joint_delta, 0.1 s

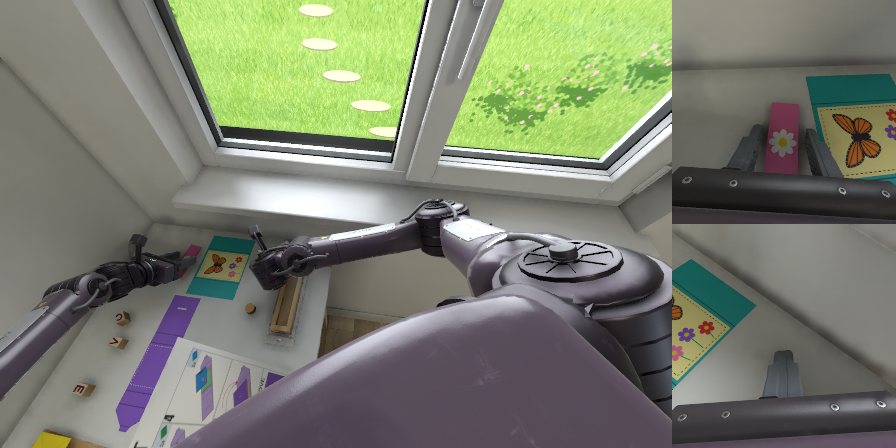R joints 43 29 -82 93 -14 -72 -93, 538 -73 808, 65 -15 -75, 2 -98 21, 0. L joints 56 33 -86 52 -22 13 -123, 675 166 781, 49 -53 -70, -73 -68 0, 48. Torso joints 772. Base. Camera 120 -36 1473, 51 -30 -81, -50 -86 0

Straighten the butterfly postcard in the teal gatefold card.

R500500500500500500500501 L505509501519495490504500 B500500500
